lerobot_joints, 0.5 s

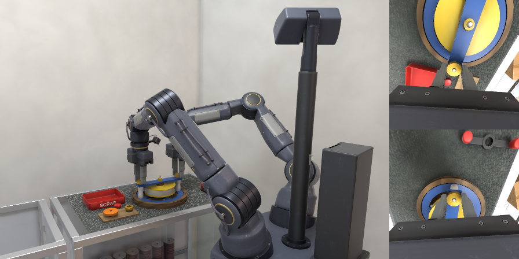R joints -12 50 34 75 -42 79 146, 499 18 92, 0 0 -100, -100 4 0, 29. L joints 0 36 15 78 -29 73 -70, 539 181 93, 0 -1 -100, -100 4 0, 29. Torso joints 574. Base. Camera -463 923 516, 68 -71 -18, -72 -70 1
{"right_j1.pos": -11.6, "right_j2.pos": 49.7, "right_j3.pos": 34.3, "right_j4.pos": 75.2, "right_j5.pos": -42.1, "right_j6.pos": 79.4, "right_j7.pos": 145.7, "right_grip.pos": 26, "left_j1.pos": 0.3, "left_j2.pos": 36.2, "left_j3.pos": 14.8, "left_j4.pos": 78.1, "left_j5.pos": -29.4, "left_j6.pos": 73.1, "left_j7.pos": -69.9, "left_grip.pos": 26, "t1.pos": 573.9, "forward.pos": 0.0, "left.pos": 0.0, "turn_left.pos": 0.0}

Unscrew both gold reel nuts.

{"right_j1.pos": -5.9, "right_j2.pos": 53.3, "right_j3.pos": 46.0, "right_j4.pos": 75.4, "right_j5.pos": -50.6, "right_j6.pos": 83.8, "right_j7.pos": 80.6, "right_grip.pos": 0, "left_j1.pos": -9.0, "left_j2.pos": 35.4, "left_j3.pos": 0.3, "left_j4.pos": 78.3, "left_j5.pos": -21.2, "left_j6.pos": 70.5, "left_j7.pos": -5.8, "left_grip.pos": 0, "t1.pos": 573.9, "forward.pos": 0.0, "left.pos": 0.0, "turn_left.pos": 0.0}
